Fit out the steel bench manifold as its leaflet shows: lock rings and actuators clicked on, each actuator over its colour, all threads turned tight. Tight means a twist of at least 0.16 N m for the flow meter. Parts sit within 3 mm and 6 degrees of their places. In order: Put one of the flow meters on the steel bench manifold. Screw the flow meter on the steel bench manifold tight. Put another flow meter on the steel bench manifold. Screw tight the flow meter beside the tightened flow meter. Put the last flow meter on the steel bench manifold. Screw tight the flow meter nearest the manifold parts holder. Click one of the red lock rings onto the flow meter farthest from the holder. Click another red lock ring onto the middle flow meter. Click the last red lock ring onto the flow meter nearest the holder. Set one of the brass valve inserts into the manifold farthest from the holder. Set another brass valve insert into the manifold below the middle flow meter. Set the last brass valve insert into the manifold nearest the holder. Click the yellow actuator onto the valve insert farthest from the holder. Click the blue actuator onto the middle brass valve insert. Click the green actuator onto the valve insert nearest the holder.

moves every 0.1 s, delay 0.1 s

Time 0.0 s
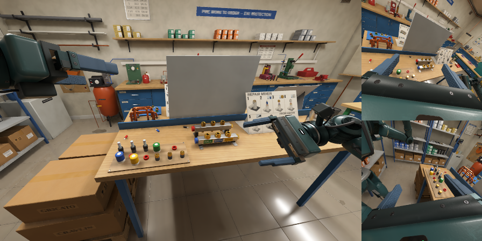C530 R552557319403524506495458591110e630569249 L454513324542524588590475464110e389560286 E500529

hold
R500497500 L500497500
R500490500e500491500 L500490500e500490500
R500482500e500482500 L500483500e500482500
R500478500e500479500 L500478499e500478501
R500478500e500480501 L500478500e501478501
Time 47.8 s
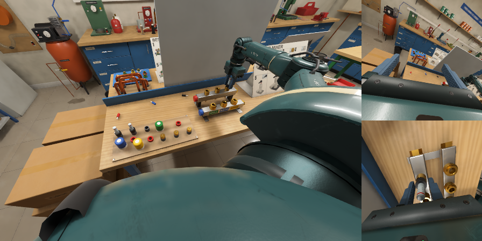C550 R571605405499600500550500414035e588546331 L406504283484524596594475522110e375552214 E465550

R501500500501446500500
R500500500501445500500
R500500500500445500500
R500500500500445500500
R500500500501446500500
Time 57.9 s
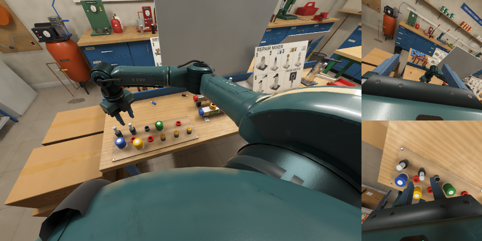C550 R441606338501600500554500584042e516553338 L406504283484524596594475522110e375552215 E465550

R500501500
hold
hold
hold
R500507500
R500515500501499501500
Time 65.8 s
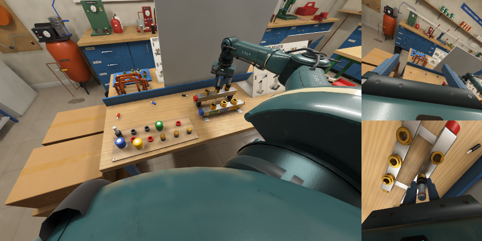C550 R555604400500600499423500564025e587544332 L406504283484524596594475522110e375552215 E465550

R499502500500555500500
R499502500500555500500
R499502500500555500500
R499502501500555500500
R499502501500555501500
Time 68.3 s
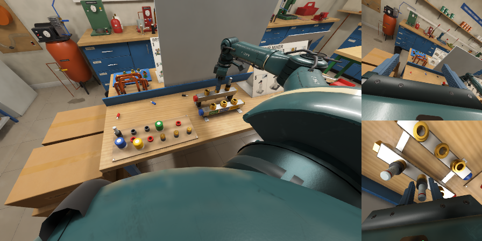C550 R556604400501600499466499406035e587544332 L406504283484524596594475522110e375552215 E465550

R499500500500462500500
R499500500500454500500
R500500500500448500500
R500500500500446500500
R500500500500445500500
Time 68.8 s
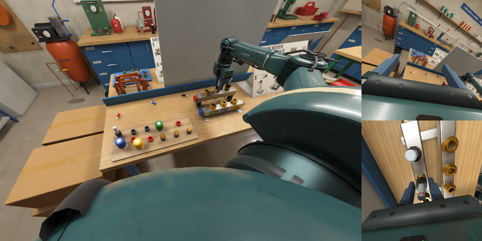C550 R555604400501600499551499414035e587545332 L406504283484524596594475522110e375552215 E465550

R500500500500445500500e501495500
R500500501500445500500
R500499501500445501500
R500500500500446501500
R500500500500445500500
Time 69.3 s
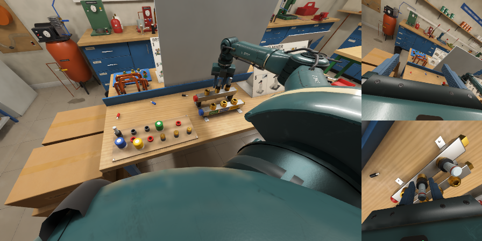C550 R555604400500600500600500500035e587544332 L406504283484524596594475522110e375552215 E465550

R500500500501445500500
R500500500501446500500
R500500500500446500500
R499500500500445500500
R499500500500445500500
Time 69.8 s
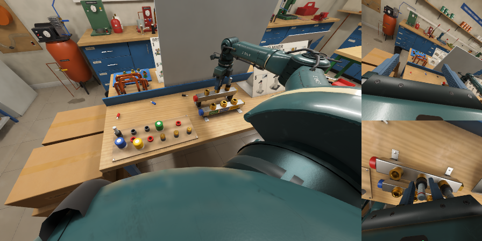C550 R555604400500600500550500586035e587544332 L406504283484524596594475522110e375552215 E465550

R500500500500446500500
R500500500500445500500
R500500500500445500500
R500500500500445500500
R500500500500445500500
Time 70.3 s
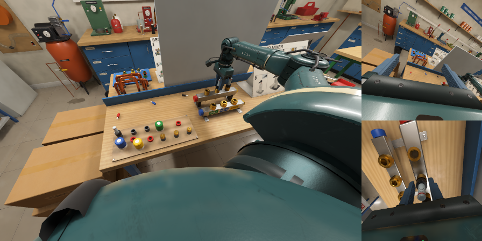C550 R555604400499600499451500587035e587544332 L406504283484524596594475522110e375552215 E465550

R500500500500446500500
R500500500500451500500e500495500
R500500500500458500500
R501500500500469500500
R500501499500480500500
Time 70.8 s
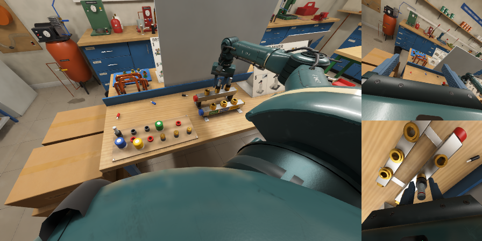C550 R555604400500600499403500523035e587543332 L406504283484524596594475522110e375552215 E465550

R500500500500490500500
hold
hold
hold
R500500500500507500482
R500500500500515500500
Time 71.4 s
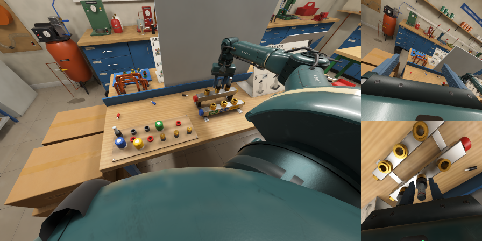C550 R555604400500600499401500515035e587543332 L406504283484524596594475522110e375552215 E465550

R500500500500526500500
R500500500500537500500
R500500500500547500500
R500500500500552500500
R500500500500554500500
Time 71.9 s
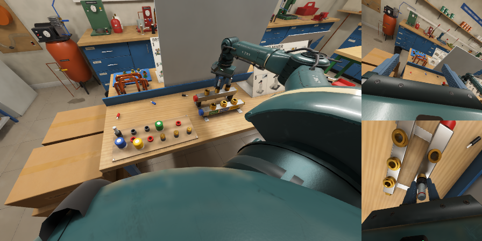C550 R555604400499600499431500572025e587544332 L406504283484524596594475522110e375552215 E465550

R500500500500555500500
R500500500500555500500
R500500500500555500500
R500500500500555500500
R500500500500555500500
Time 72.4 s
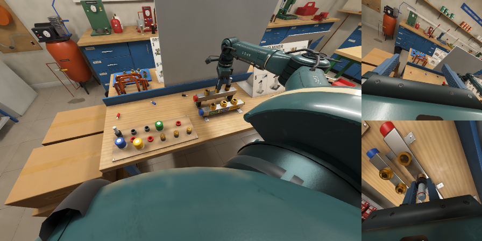C550 R555604400500600500527500596025e587544332 L406504283484524596594475522110e375552215 E465550

R500500500500555500500
R500500500500555500500
R500500500500555500500e500497500
R500500500500555500500
R500499500500555500500
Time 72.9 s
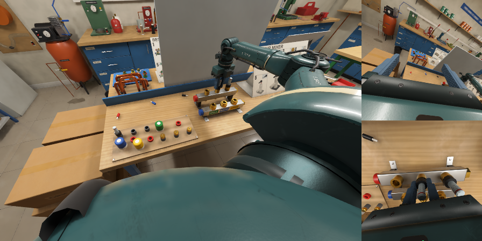C550 R555604400501600500597499525025e587544332 L406504283484524596594475522110e375552215 E465550

R500499500500554500500
R500499500500555500500
R500499500500555500500
R500499500500555500500
R500499500500555500500
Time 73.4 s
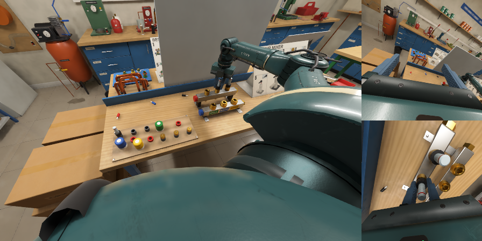C550 R555604400501600499571499430025e587544332 L406504283484524596594475522110e375552214 E465550

R500499500500555500500
R500499500500554500500
R500499500500549500500e500497500
R500499500500542500500
R500499500500532500500
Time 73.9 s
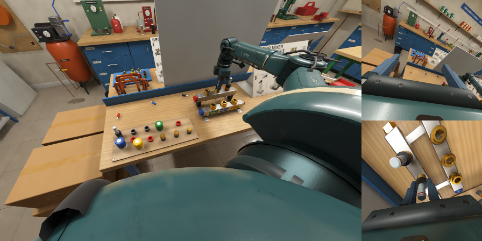C550 R555604400501600499482499402025e586544332 L406504283484524596594475522110e375552214 E465550

R500499500500519500510
R500499500500503500500
R500499500500488500500
R500500500500474500500
R500500500500463500500
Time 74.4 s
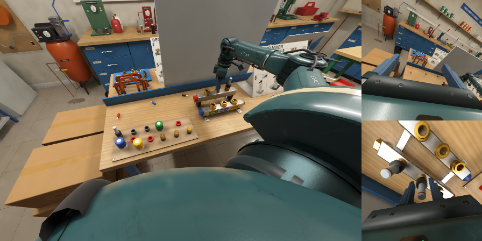C550 R555604400501600499472499404035e586544332 L406504283484524596594475522110e375552215 E465550

R500500500500454500500
R500500500500448500500
R500501500500446500500
R500500500500446500500
R500500500500445500500
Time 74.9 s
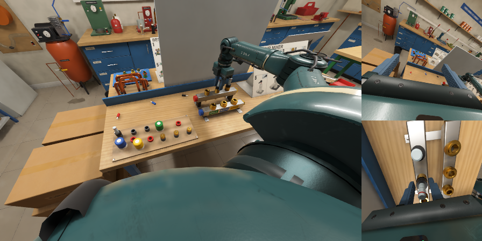C550 R555604400501600499559499419035e586544332 L406504283484524596594475522110e375552215 E465550

R501500500500445500500
R501500500500445500500
R500500500500445500500
R499500500500445500500e501497499
R500500500500445501500
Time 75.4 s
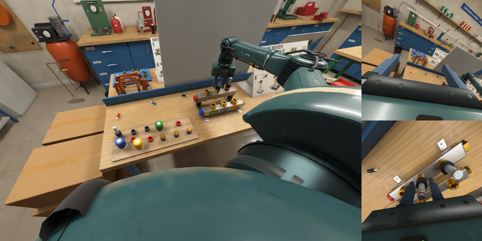C550 R555604400501600500599499511035e587544332 L406504283484524596594475522110e375552214 E465550

R500500500500446501500
R500501500500446500500
R499500500500445500500
R500500500500445500500
R500500500500445500500
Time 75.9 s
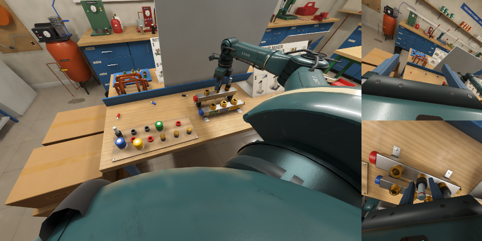C550 R555604400500600500541500591035e587544332 L406505283484524596594475522110e375553214 E465550

R500500500500446500500
R500500500500446500500
R500500500500446500500
R500500500500445500500
R500500500500446500500e500497500
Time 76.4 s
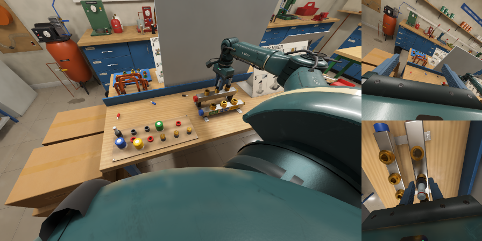C550 R555604400500600499443501582035e587545332 L406505283484524596594475522110e375553214 E465550

R500500500500451501500
R500500500500458501500
R500500499500469500500
R500500500500480499500
R500500500500490500500
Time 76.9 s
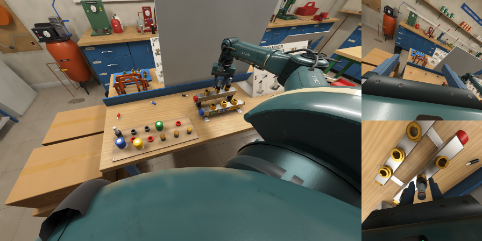C550 R555604400499600499402500519035e587544332 L406505283484524596594475522110e375553214 E465550

R500500500
hold
hold
R500500500500507500482
R500500500500515500500
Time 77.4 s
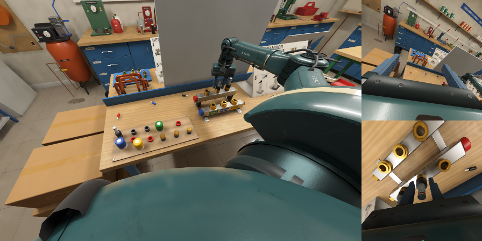C550 R555604400499600499401499515035e587544332 L406505283484524596594475522110e375553214 E465550

R500500500500527499500
R500500500500537500500
R500500500500546500500
R500500500500552500500
R500500500500554500491
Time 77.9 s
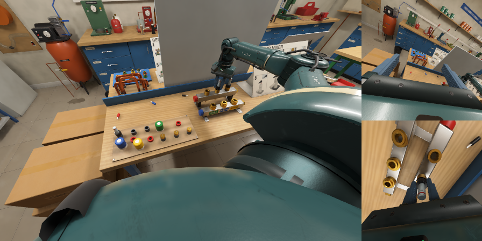C550 R555604400499600499431500573025e587544332 L406505283484524596594475522110e375553214 E465550

R500500500500554500500
R500500500500555500500e500498501
R500500500500555500500
R500500500500555500500
R500499500499555500500
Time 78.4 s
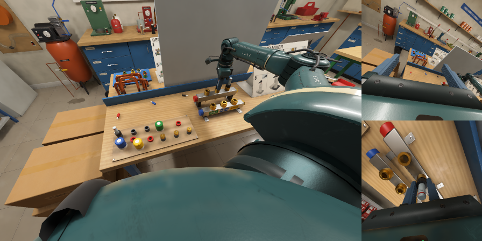C550 R555604400500600500527500596025e587544332 L406504283484524596594475522110e375552214 E465550

R500499500500555500500
R500499500500554500500
R500499500500554500500
R500499500500555500500
R500499500500555500500e499498501
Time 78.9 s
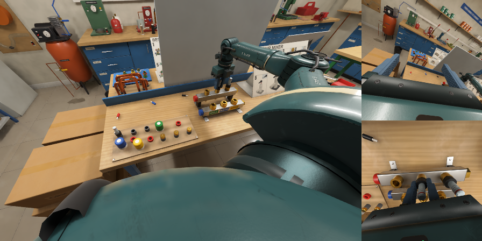C550 R555604400501600500597499526025e587545332 L406504283484524596594475522110e375552214 E465550

R500499500500555500500
R500499500500555500500
R500499500500555500500
R500499500500555500500
R500499500500555500500
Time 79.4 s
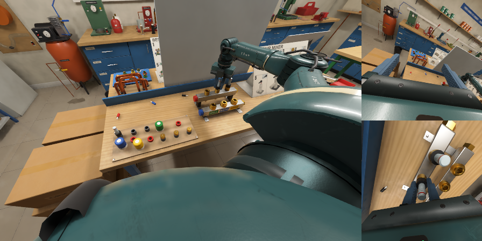C550 R555604400501600499578499437025e587544332 L406504283484524596594475522110e375552214 E465550

R500499500500554500500
R500499500500554500500
R500499500500550500500e500497500
R500499500500542500500
R500499500500531500500
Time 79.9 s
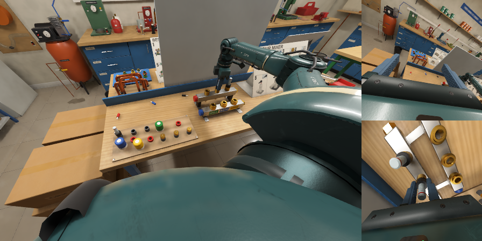C550 R555605400501600498481499402025e586544332 L406505283484524596594475522110e375553214 E465550

R500499500500519500510
R500499500500503500500
R500499500500488500500
R500500500500474500500
R500500500500463500500
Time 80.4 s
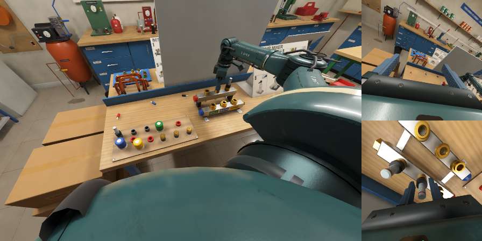C550 R555604400501600499472499404035e586545332 L406505283484524596594475522110e375553214 E465550

R500500500500454500500
R500500499500448500500
R500501499500445500500
R500501500500446500500
R500500501500445500500
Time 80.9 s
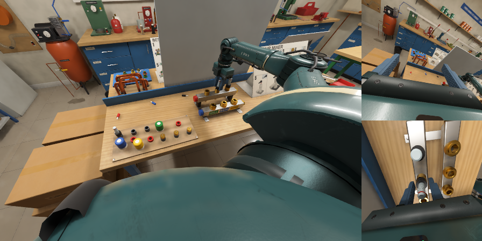C550 R555604400501600499559499420035e587545332 L406505283484524596594475522110e375553214 E465550

R500500500500445500500
R500500500500445500500
R500499500501446500500
R500499500500445501500e502496499
R500500500500445500500
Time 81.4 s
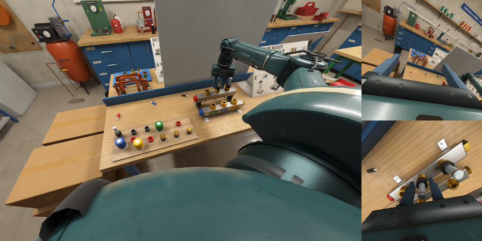C550 R555604400501600500599499510035e587544332 L406505283484524596594475522110e375553214 E465550

R500500501500445500500
R500500500500446500500
R500500500500445500500
R500500500500445500500
R500501500500445500500
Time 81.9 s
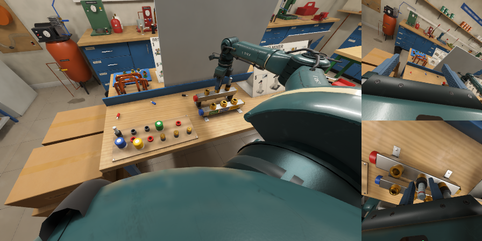C550 R555604400500600500541500591035e587544332 L406504283484524596594475522110e375552215 E465550

R500501500500445500500
R500500500500446500500
R499499500500446500500
R499500500500445500500
R500500500500446500500
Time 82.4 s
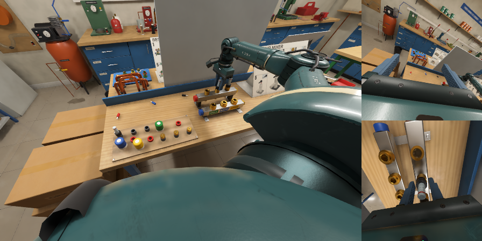C550 R555604400500600499442500582035e587544332 L406504283484524596594475522110e375552215 E465550

R501500500500452500500e500497500
R500500500500458500500
R500500500500469500500
R500500499500480500500
R500500500500490500500
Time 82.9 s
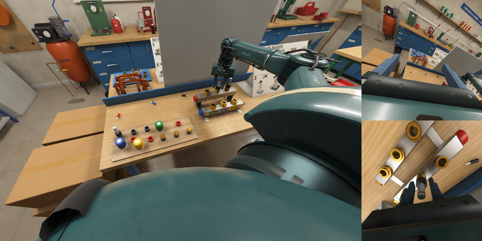C550 R555604400500600499402500519035e587544332 L406505283484524596594475522110e375553214 E465550

hold
R500500500
R500500500500500500500
hold
R500500500500501500482
R500500500500507500500
R500500500500515500500
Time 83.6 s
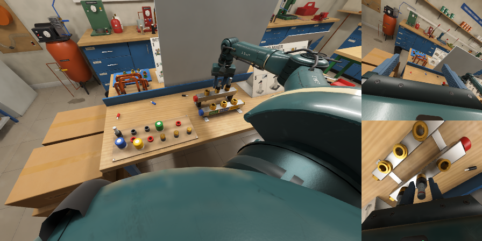C550 R555604400500600499401500516027e587544332 L406505283484524596594475522110e375553214 E465550

R500500500500526500500
R500500500500537500500
R500500500500544500491
R500500500500548500500
R500500500500550500500
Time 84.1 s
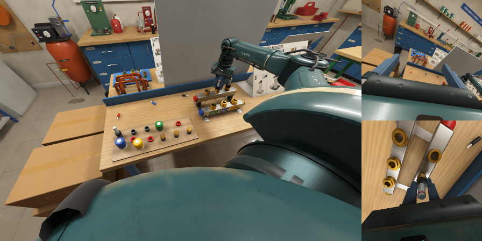C550 R555604400500600499429500571025e587544332 L406505283484524596594475522110e375553214 E465550

R500500500500550500500
R500500500500549500500
R500500500500550500500e500497501
R500500500500550500500
R500500500500550500500
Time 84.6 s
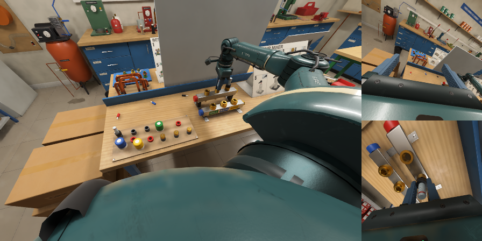C550 R555604400500600500516500599025e587544332 L406504283484524596594475522110e375552215 E465550

R500499500500550500500
R500499500500550500500
R500499500500550500500
R500499500500550500500
R500499500500550500500
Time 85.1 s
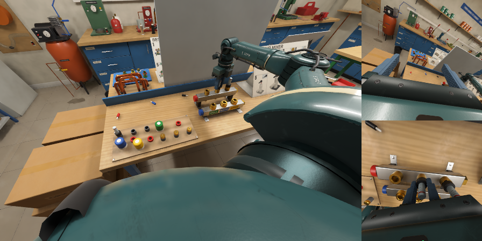C550 R555604400501600500589499545025e587544332 L406504283484524596594475522110e375552214 E465550

R500499500500551500500
R500499500500550500500
R500499500500550500500
R500499500500549500500e499498501
R500499500500549500500
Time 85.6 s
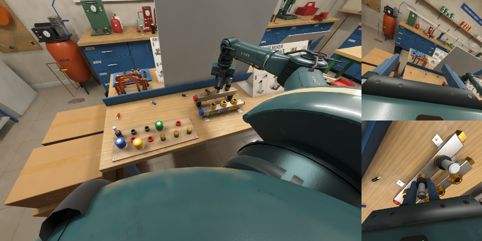C550 R555604400501600499592499462025e587545332 L406504283484524596594475522110e375552214 E465550

R500499500500546500500
R500499500500541500500
R500499500500536500500
R500499500500532500500
R500499500500528500500
